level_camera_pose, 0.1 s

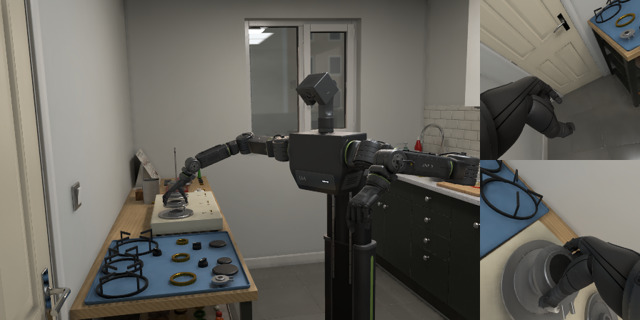R -324 472 1961, 6 100 1, -98 7 -20, 81, tips 13 -6 104, 18 97 100, 4 98 99, -10 95 99, -24 92 83. L 321 349 1097, 1 100 0, 90 -1 44, 26, tips 13 -13 104, 12 -66 105, 5 -37 63, -8 -34 56, -18 -33 50. Base. Camera 609, 0 14 99, 100 3 0
R419618740506600501402507480081t500500500i500500500m500500500r500500500l500500500 L580587524501600500590499544026t500500500i500500500m500500500r500500500l500500500 B500500500

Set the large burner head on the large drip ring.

R418619741507600501402507482076t499527502i499485504m500495501r502493502l499501499 L580587524500600500590500544026i500501500r500500499
